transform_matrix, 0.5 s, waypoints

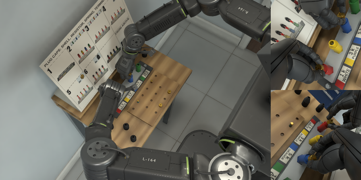R 533 -30 84, 0 -21 -98, 2 98 -21, 9, tips 12 29 105, 20 50 106, 5 50 106, -8 34 52, -18 33 47. L 529 91 83, -18 10 -98, -86 47 21, 9, tips 13 -29 105, 20 -51 106, 5 -50 106, -8 -34 52, -18 -33 47. Base. Camera 187 399 1189, 24 -32 -92, -83 -56 -2
right matrix: -1.000 0.017 -0.001 0.533 0.016 0.977 -0.213 -0.030 -0.003 -0.213 -0.977 0.084; gripper: 0.009; thumb: 0.012 0.029 0.105; index: 0.020 0.050 0.106; middle: 0.005 0.050 0.106; ring: -0.008 0.034 0.052; little: -0.018 0.033 0.047
left matrix: -0.476 -0.861 -0.181 0.529 -0.879 0.466 0.099 0.091 -0.001 0.206 -0.979 0.083; gripper: 0.009; thumb: 0.013 -0.029 0.105; index: 0.020 -0.051 0.106; middle: 0.005 -0.050 0.106; ring: -0.008 -0.034 0.052; little: -0.018 -0.033 0.047
base: 0.000 0.000 0.000

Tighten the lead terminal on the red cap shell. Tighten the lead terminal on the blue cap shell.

right matrix: -0.379 0.907 -0.185 0.532 0.926 0.371 -0.075 -0.030 0.000 -0.200 -0.980 0.084; gripper: 0.000; thumb: 0.013 0.036 0.103; index: 0.019 0.047 0.105; middle: 0.005 0.047 0.104; ring: -0.008 0.035 0.051; little: -0.018 0.034 0.047
left matrix: -0.998 0.062 0.005 0.531 0.061 0.980 0.190 0.091 0.007 0.190 -0.982 0.083; gripper: 0.000; thumb: 0.013 -0.036 0.103; index: 0.019 -0.047 0.105; middle: 0.005 -0.047 0.105; ring: -0.009 -0.035 0.051
base: 0.000 0.000 -0.001
